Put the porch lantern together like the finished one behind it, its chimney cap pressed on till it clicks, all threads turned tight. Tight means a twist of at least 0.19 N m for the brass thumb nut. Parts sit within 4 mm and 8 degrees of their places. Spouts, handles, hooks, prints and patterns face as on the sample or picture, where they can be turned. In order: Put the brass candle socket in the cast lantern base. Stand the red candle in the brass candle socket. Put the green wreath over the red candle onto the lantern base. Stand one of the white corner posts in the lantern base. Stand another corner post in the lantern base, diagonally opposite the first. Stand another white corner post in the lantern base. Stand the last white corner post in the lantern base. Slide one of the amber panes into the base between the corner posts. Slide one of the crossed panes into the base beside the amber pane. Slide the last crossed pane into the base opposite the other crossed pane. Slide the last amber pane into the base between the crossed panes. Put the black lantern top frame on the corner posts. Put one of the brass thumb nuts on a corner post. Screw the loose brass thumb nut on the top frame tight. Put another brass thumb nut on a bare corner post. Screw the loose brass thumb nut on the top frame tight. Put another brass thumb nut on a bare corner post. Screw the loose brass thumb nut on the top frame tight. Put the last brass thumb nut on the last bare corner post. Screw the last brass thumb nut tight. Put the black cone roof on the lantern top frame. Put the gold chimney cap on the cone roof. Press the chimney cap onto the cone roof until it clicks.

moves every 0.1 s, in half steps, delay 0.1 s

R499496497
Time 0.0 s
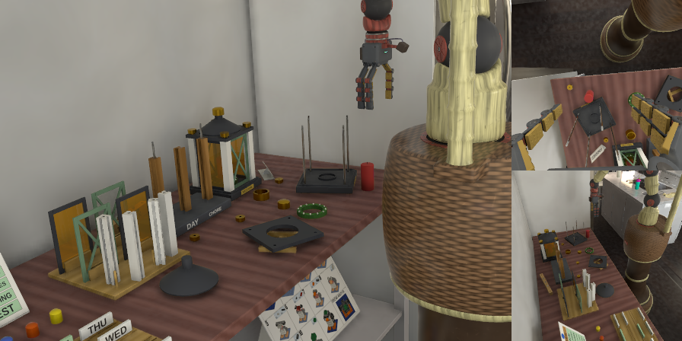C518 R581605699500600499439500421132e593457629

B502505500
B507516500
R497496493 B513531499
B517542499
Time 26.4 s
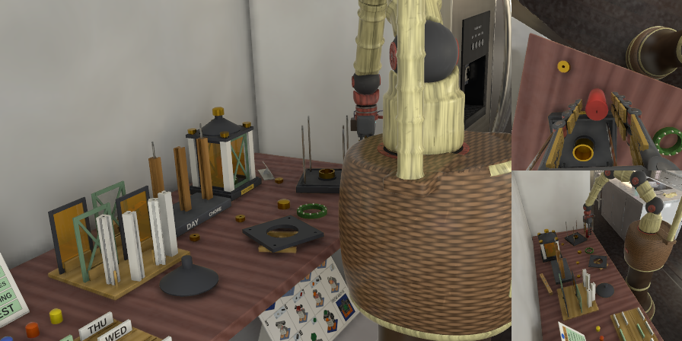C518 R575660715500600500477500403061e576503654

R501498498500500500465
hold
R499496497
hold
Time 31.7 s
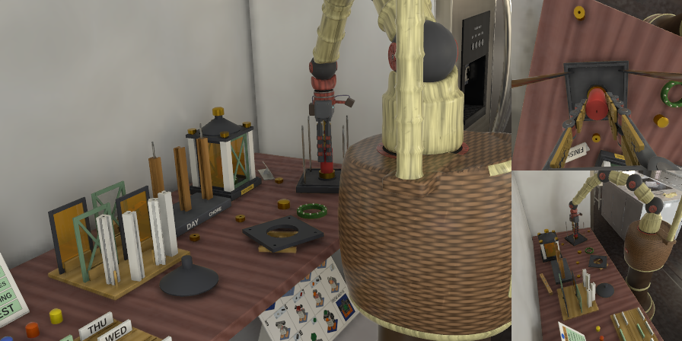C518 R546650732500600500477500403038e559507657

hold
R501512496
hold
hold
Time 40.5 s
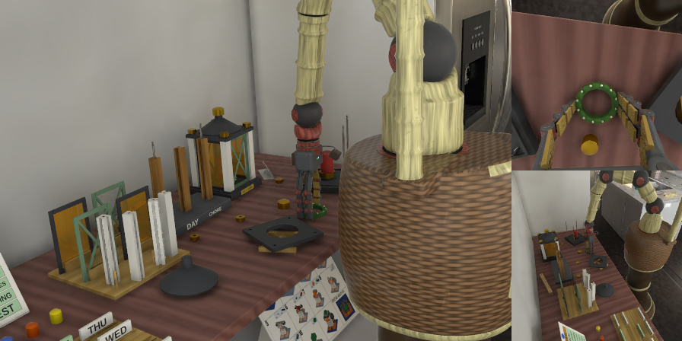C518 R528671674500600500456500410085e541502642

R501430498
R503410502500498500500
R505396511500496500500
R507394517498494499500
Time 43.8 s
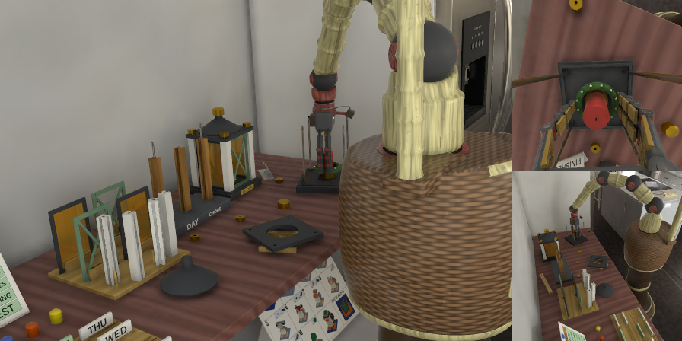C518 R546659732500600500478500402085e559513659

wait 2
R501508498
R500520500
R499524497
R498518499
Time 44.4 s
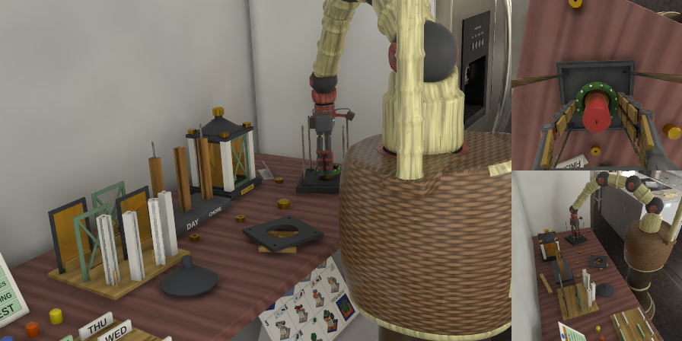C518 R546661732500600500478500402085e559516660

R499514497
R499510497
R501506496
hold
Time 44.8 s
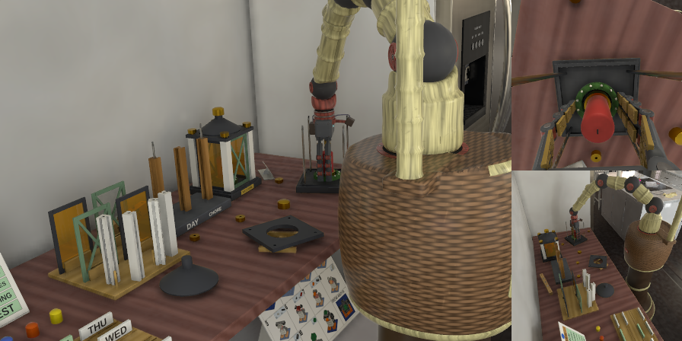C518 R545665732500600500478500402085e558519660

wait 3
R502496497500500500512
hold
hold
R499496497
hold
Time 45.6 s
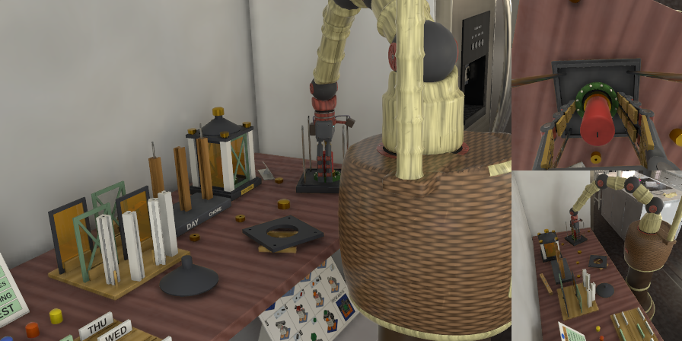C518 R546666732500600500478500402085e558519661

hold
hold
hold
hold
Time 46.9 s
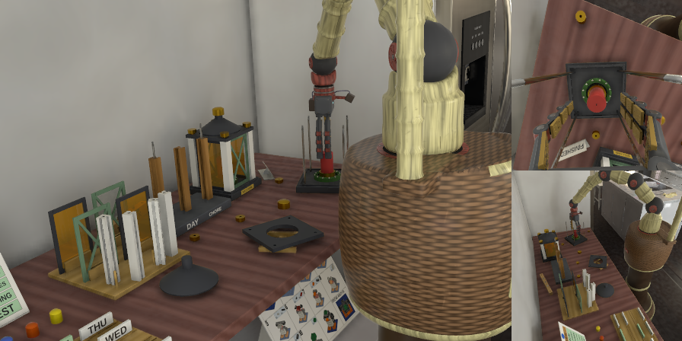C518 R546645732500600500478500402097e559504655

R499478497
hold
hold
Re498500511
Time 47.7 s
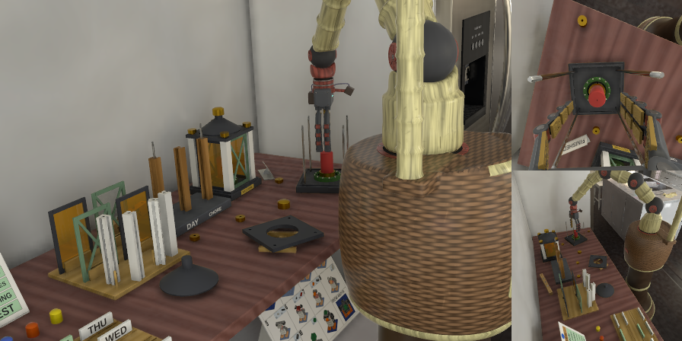C518 R546641732500600500478500402097e559500654

R501432496502500501460
R501416496
R501408496
R497410493498500499460
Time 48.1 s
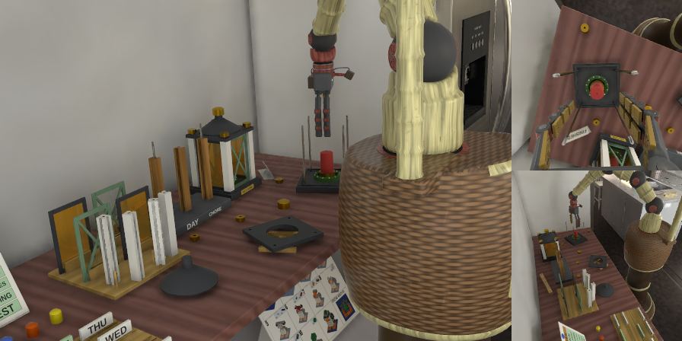C518 R546626732500600501478501402090e560492650

R482418478498494499460
R461430458498488499460
R442458436500484500466
R430484422500480500500
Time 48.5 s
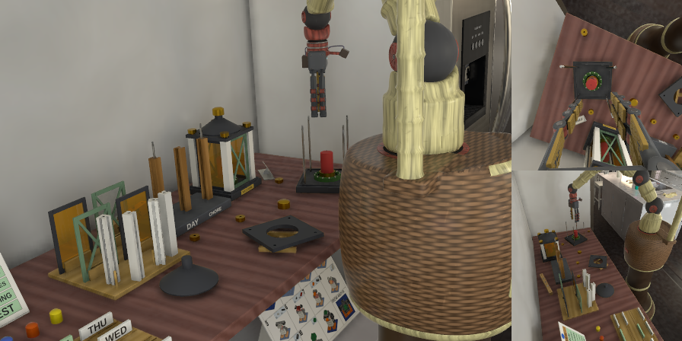C518 R540610726500600500484501401055e559481642

R426496417498476499500
R426498420497476501500
R426498420499478502500
R428500418499478502500
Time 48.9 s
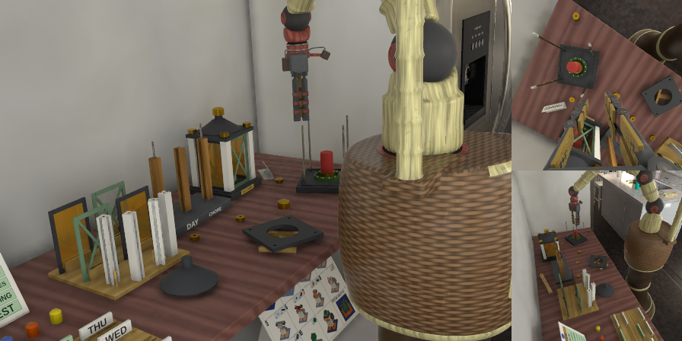C518 R524610709500600500501500400035e552474633

R428500418499478502500
R428502418500478500500
R425504419500476500500
R425504419499476502500
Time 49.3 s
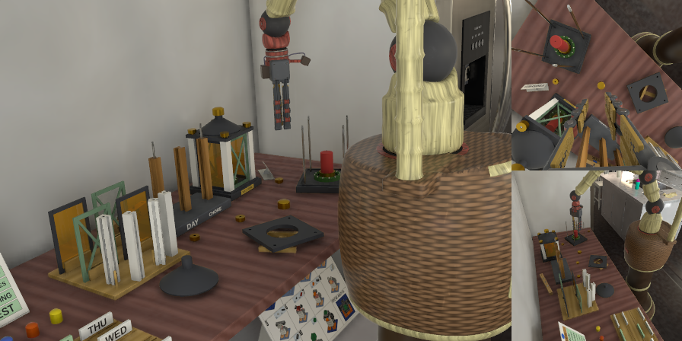C518 R508611691501600501517501402035e544470623

R426506420499478502500
R428506418497478501500
R428506418497478501500
R426506420499476502500
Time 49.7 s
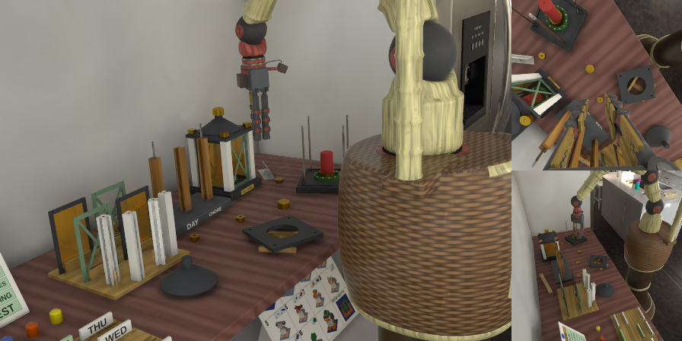C518 R492613674501600500534500406035e536468615

R426506420499476502500
R426506420499478502500
R426506420499478502500
R426506420499478502500
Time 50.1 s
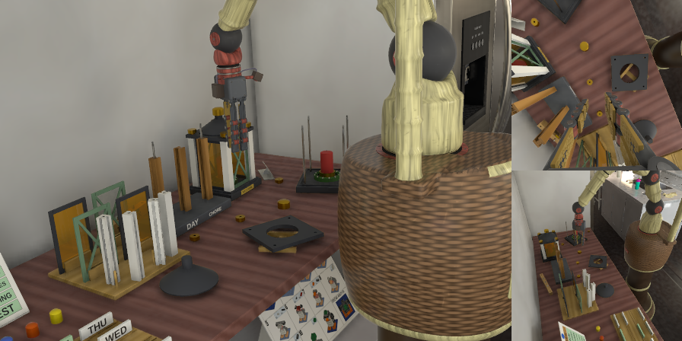C518 R475615657501600500550500413035e528468608

R428506421499478502500
R428506421499476502500
R428506421499476502500
R428506421499478502500
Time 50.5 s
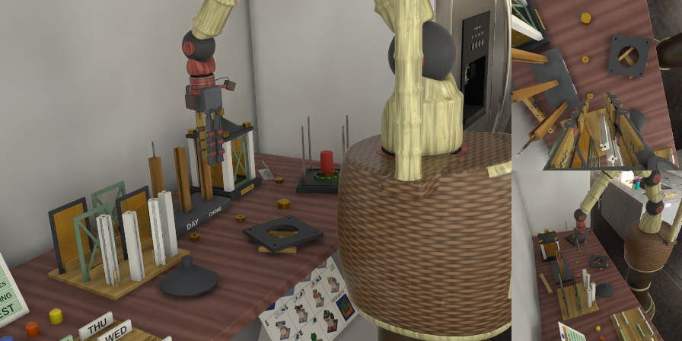C518 R459617639501600501564500423035e519469600

R429506424499478502500
R429506424499478502500
R432506426499478502500
R440506432499480502500
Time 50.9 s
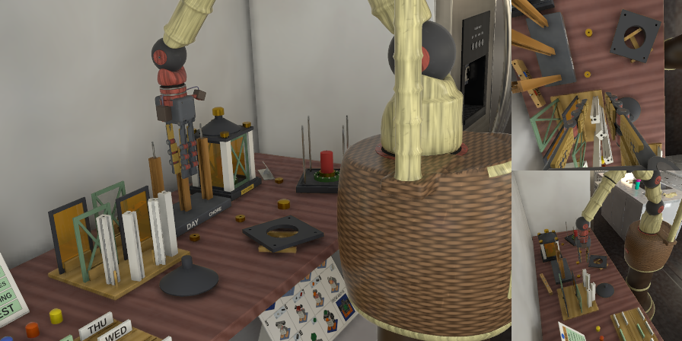C518 R443619622501600501576500435035e510472591

R455502449499484502500
R473500469499490502500
R489496488
R499496497
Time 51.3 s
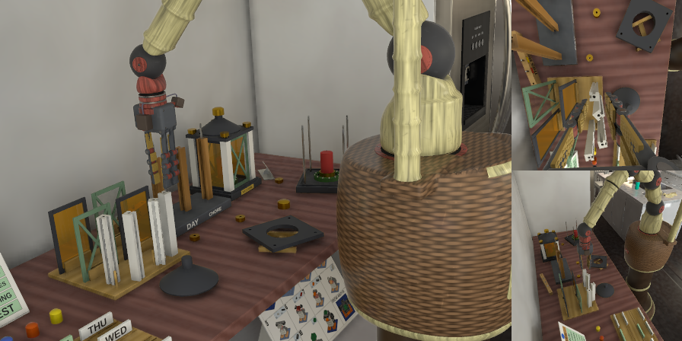C518 R434620612501600501582500443035e504475586

hold
hold
hold
hold
R504498501
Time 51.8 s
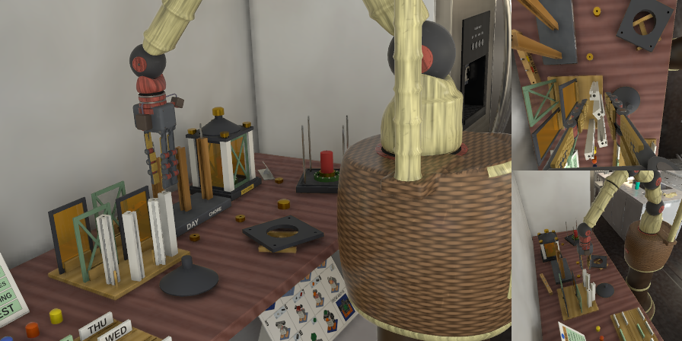C518 R434620612500600500582500443035e504476586

hold
R505496503
hold
hold
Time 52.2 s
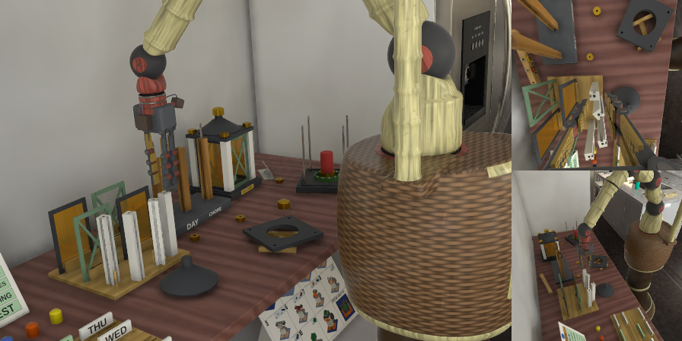C518 R434620612500600500582500443035e504476586

hold
hold
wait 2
R501514506
R500534510
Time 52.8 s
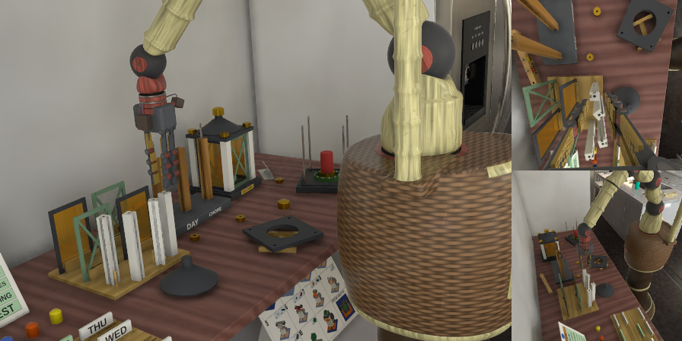C518 R434621613500600501582500443035e504476586

R502554508
R502564504499502502500
R504572501
R504568501
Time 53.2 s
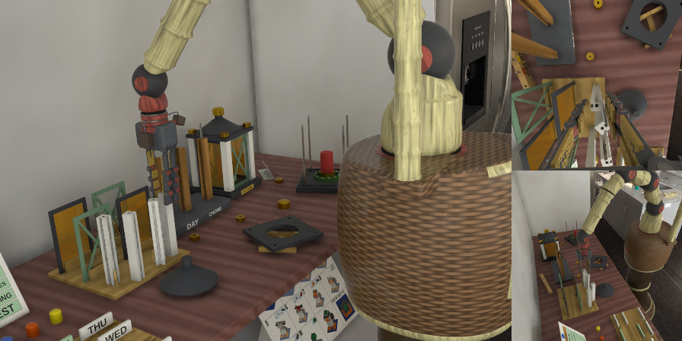C518 R433634614501600500582499443035e499483589

R503552499
R504538501
R504518501
hold
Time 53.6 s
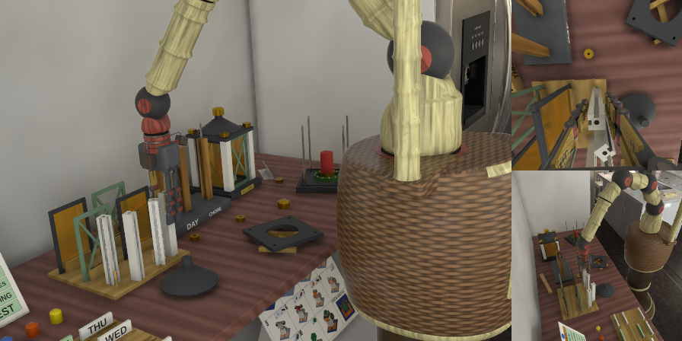C518 R434645614500600500582500443035e494491591

Re482504505
hold
hold
R503496499500500500475
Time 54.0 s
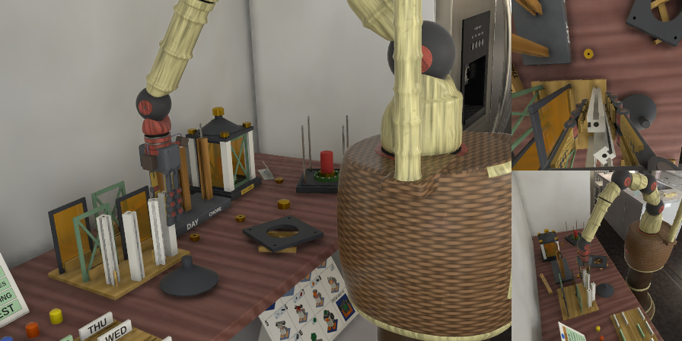C518 R434645614500600500582500442035e493491591

hold
hold
hold
hold
hold
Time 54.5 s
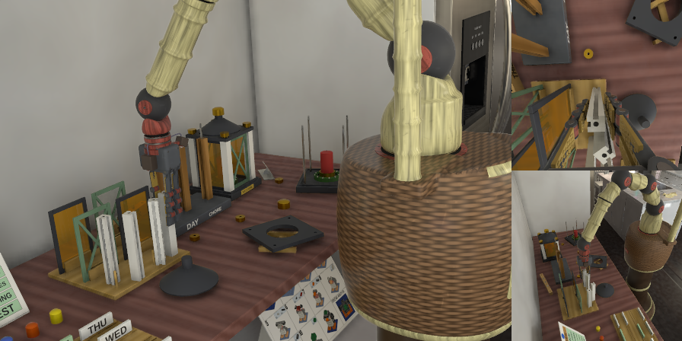C518 R434645614500600500582500442030e493491591

hold
hold
hold
hold
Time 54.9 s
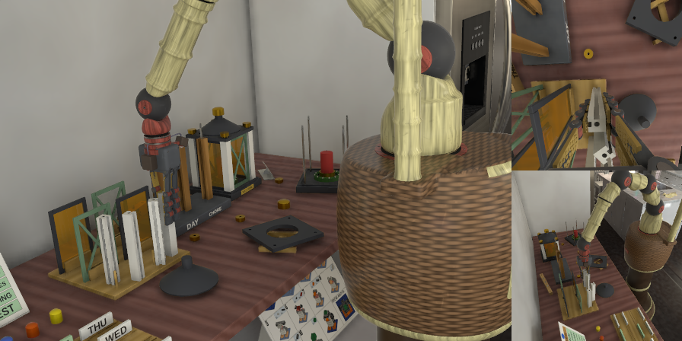C518 R434645614500600500582500442022e493491591

R503494499
R503478499
R502456501
R502430501
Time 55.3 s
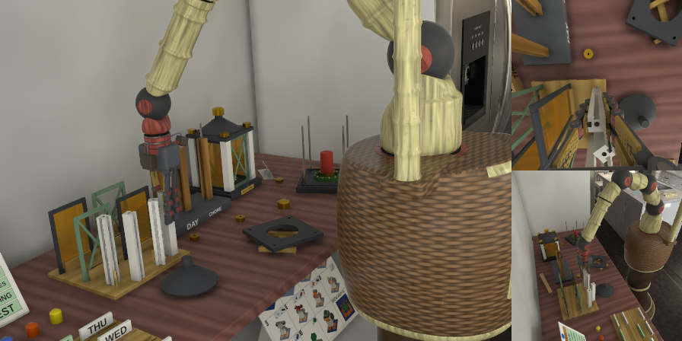C518 R434644614500600500582500442022e494490591

R504414501
R504404501
R503404499
R503406499
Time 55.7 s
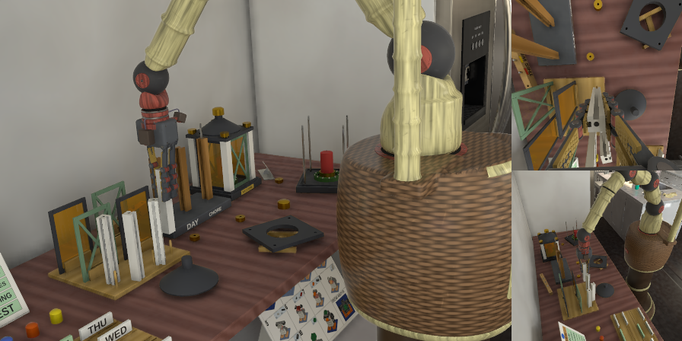C518 R434627614499600500582501442022e501479588

R504406501
R508404506
R520408514498498499500
R548432536500496500500
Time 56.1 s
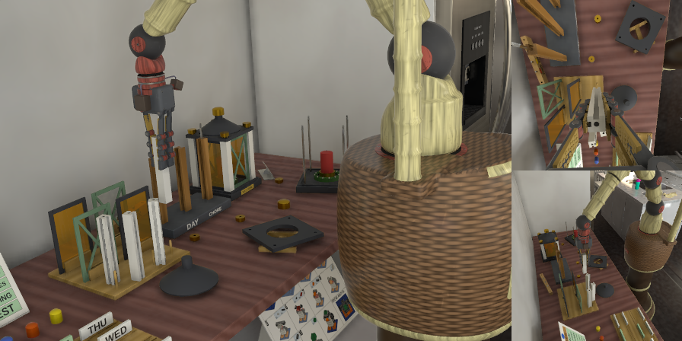C518 R434607614500600500582500443022e509468585

R575460557500492500500
R590482567498492499500
R592488568501492498500
R592490568501492498500
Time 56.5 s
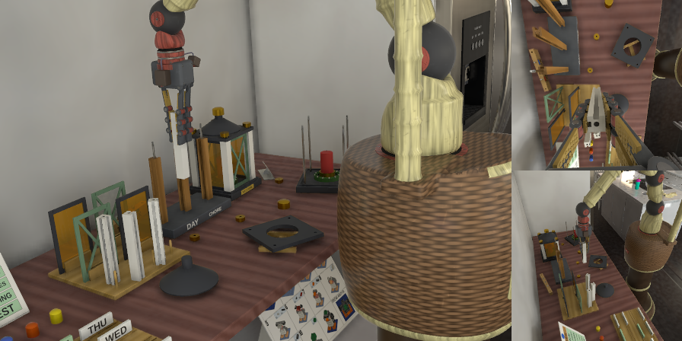C518 R448597625499600499584500446022e521461588

R590488567501492498500
R592490568501492498500
R592490568501492498500
R593490569501492498500
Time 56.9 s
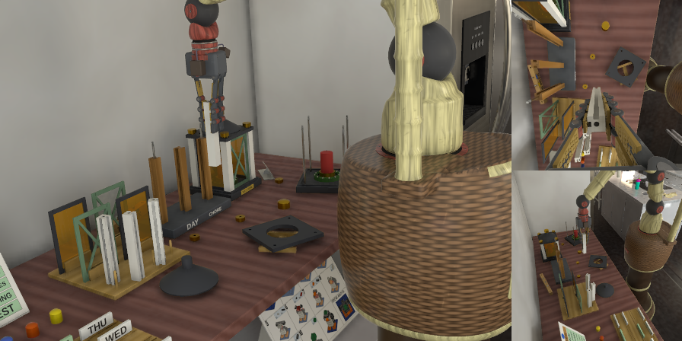C518 R467596640499600499587500452022e531457592

R593490569503492499500
R592490568503492499500
R592488568501492498500
R592490568501492498500
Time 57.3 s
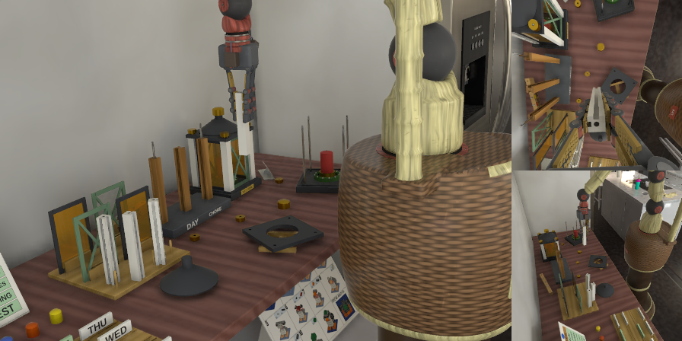C518 R486594655499600499590501457022e541455597

R590490570501492498500
R592490568501492498500
R592488568502492497500
R590488567504492498500
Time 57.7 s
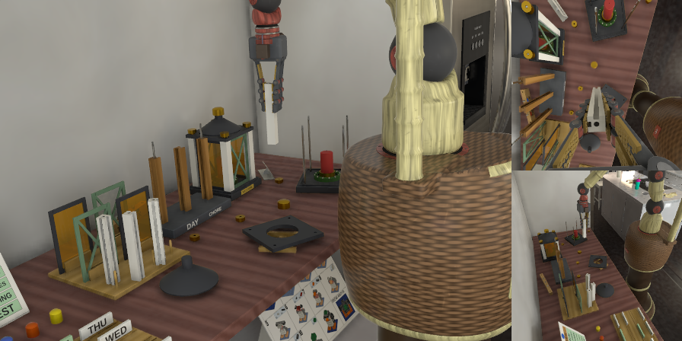C518 R505592670499600499593501462022e549454602

R589488569503492499500
R590490567501492498500
R590492567501492498500
R589494569501492498500
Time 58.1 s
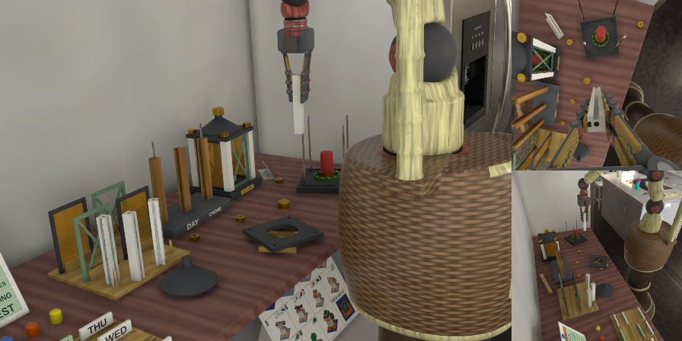C518 R525590684499600499595501468022e557455608

R590496567501494498500
R587500565501494498500
R582500561503492499500
R571500552504492498500
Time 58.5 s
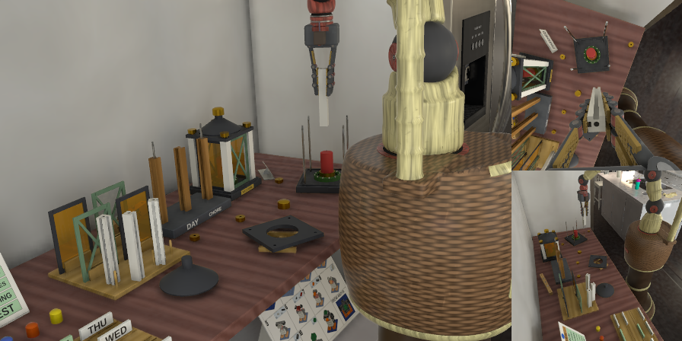C518 R544590700499600499596501473022e564459617

R556500539
R533498523501498498500
R516496511
hold
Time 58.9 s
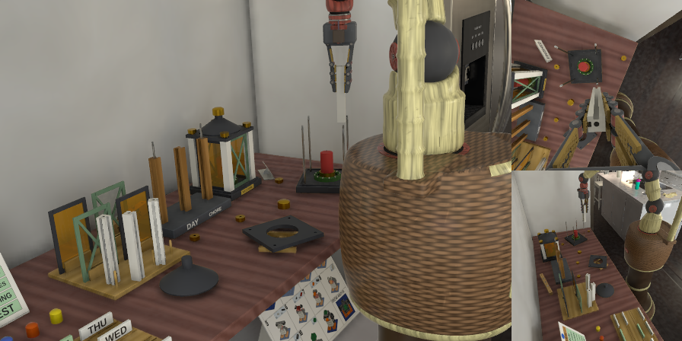C518 R556591709499600499597501477022e568462623

hold
hold
hold
hold
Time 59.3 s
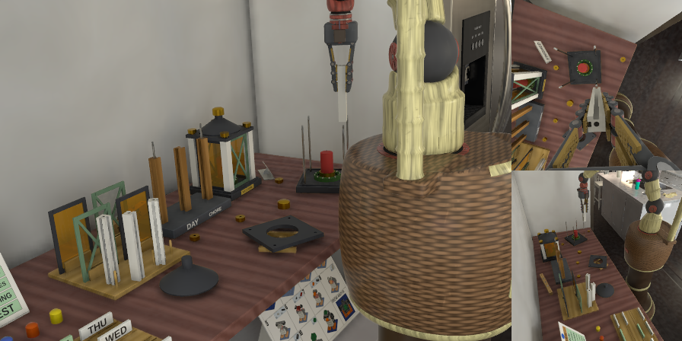C518 R557591710500600500597500477022e568462623

R501498496
R499496494
hold
hold
hold
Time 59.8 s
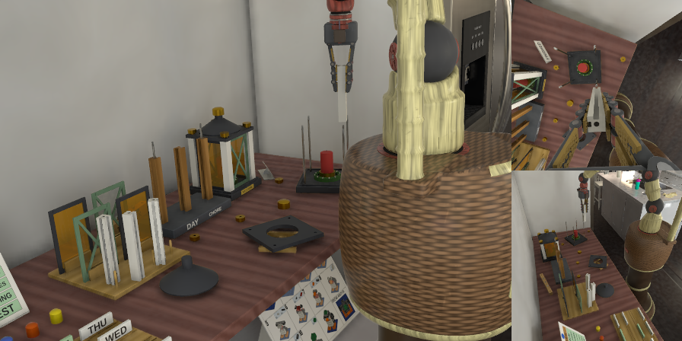C518 R557591709500600500597500477022e568462623

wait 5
R502500504500498500500
R505504511
R504508512500498500500
R503508509
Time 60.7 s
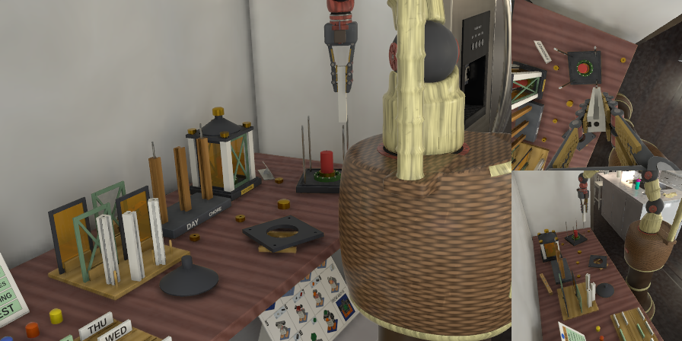C518 R557592711500600499597500478022e568463624

R501506503
R499504497
R501502496
R501502496
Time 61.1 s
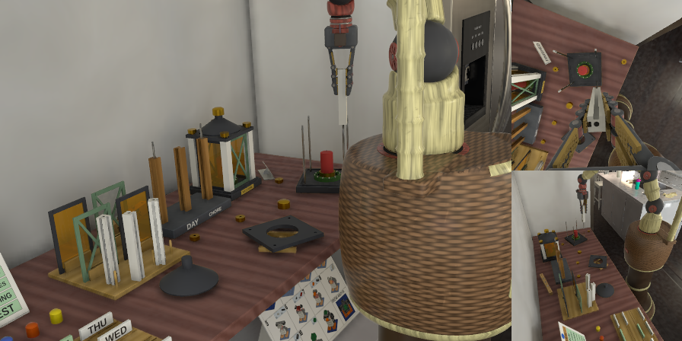C518 R557594713500600499598500478022e568465626

R501504496
R499504497
hold
hold
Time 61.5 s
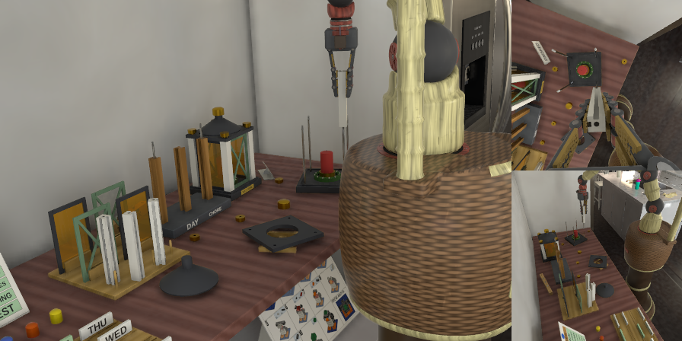C518 R557596713500600499598500478022e568465627

hold
hold
hold
R502506497
R502514497
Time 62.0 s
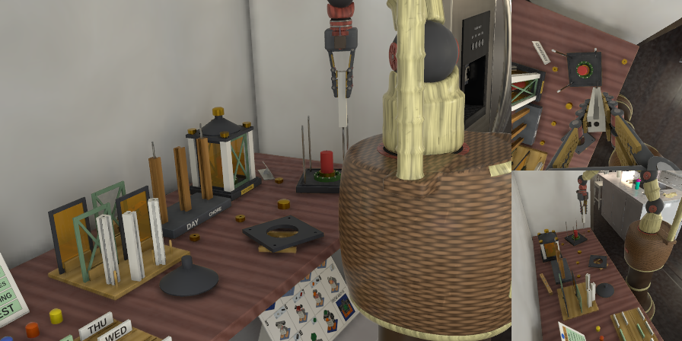C518 R557596713500600500598500478022e568465627

R501516496
R499510497
Re497504518
R501498496
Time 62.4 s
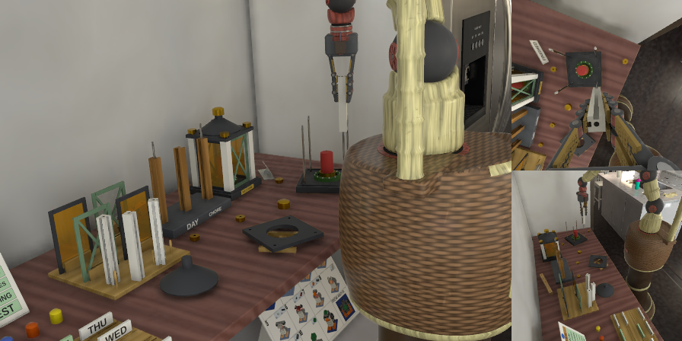C518 R557600713500600499598500478022e568467628

hold
hold
R501512498
R501532498
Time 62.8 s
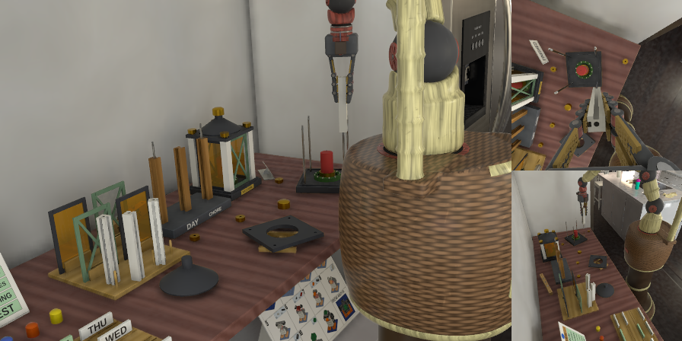C518 R557600713499600500598500478022e568466629

R499552497
R499564497
R499574497
R501578496
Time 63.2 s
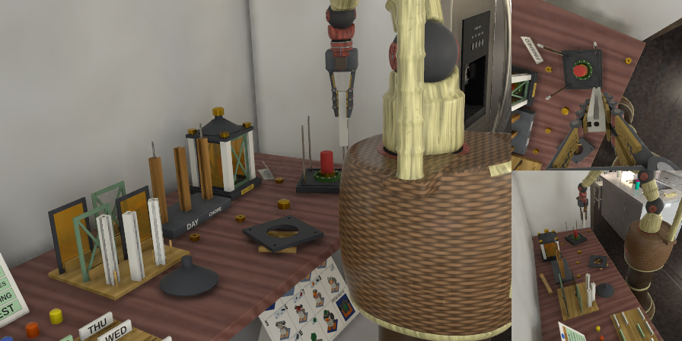C518 R557613713500600499598500478022e567472634

R499580497
R499578497
R501574498
R502564497
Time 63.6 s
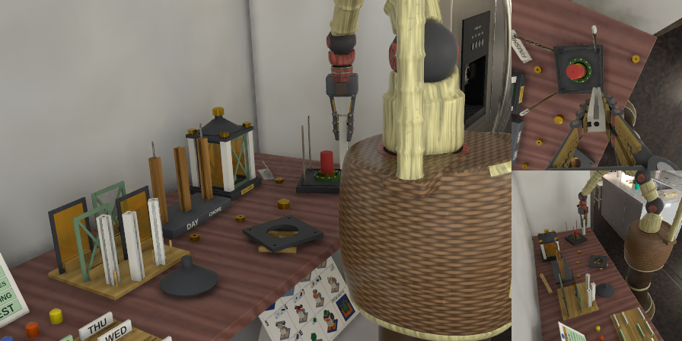C518 R557631713500600499598500478022e566482642

R502546497
R501528498
R499518497
R499514497
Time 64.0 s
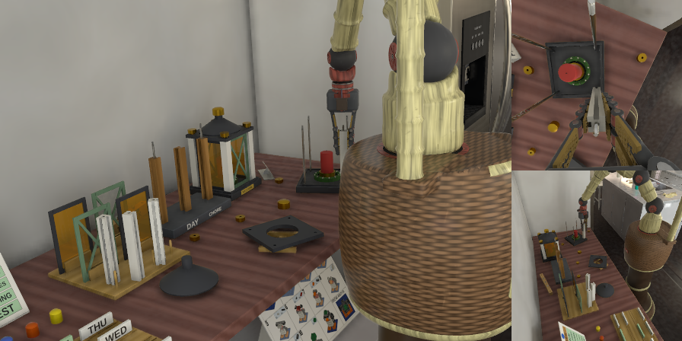C518 R557641713500600499598500478022e566489647

R501506498
hold
hold
R501500498500500500513
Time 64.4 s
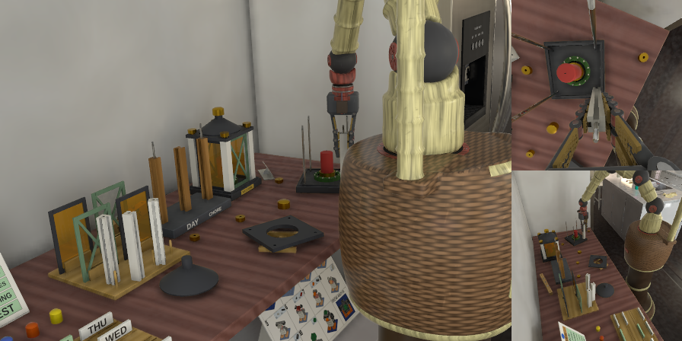C518 R557643713499600499598500478022e566491648

hold
hold
hold
hold
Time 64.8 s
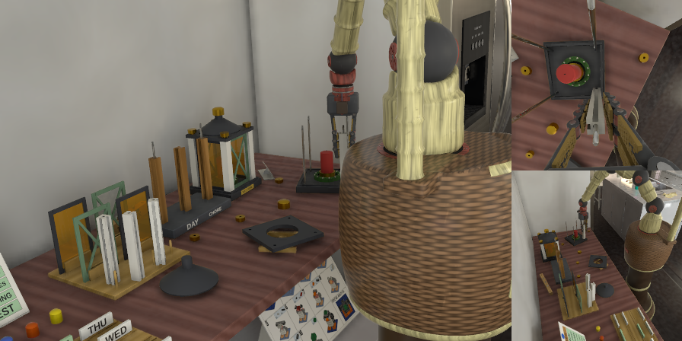C518 R557643713499600499598500478032e566491648

R500494493
hold
hold
hold
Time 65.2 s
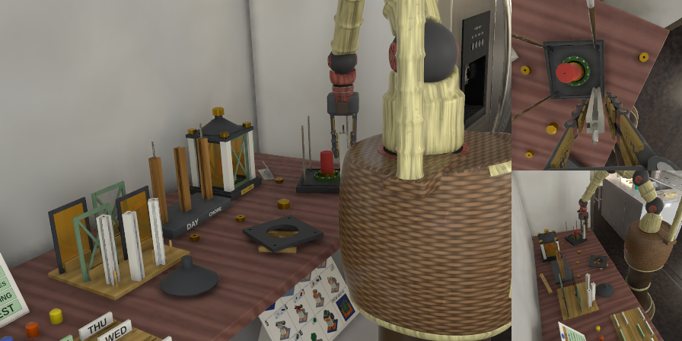C518 R557643712499600499598500478035e566491648

hold
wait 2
R499478497
R499456497
R499432497
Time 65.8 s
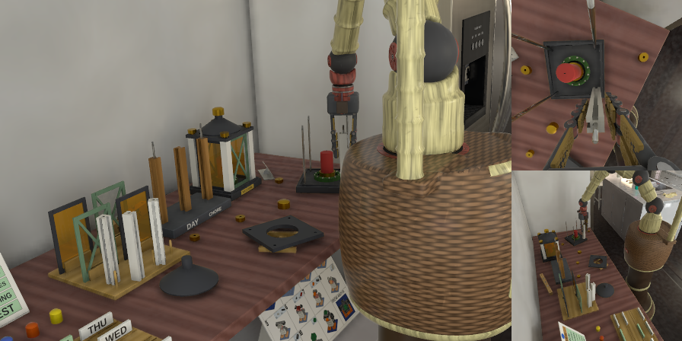C518 R557642712499600499598500478035e566490647

R502420494
R501410496
R498410496
R487412486498504499500
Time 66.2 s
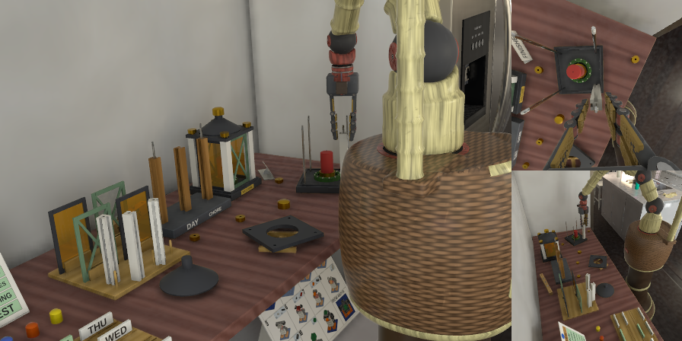C518 R557626712499600500598501478035e567480640

R474418475498508499500
R449446455500514500500
R429478434500520500500
R419496424500524500500
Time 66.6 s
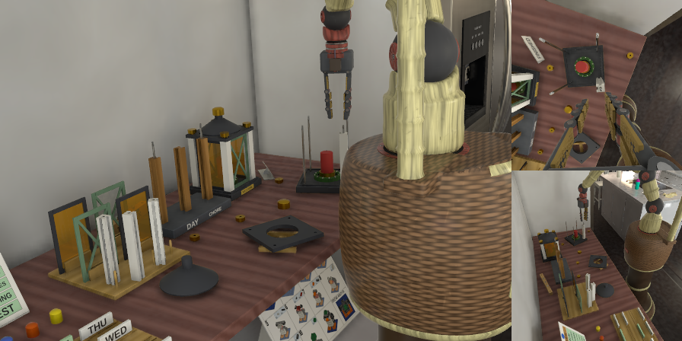C518 R551610708500600500596500472035e564469630

R416498428499524502500
R419502427497524501500
R421504428499524502500
R421504428499522502500
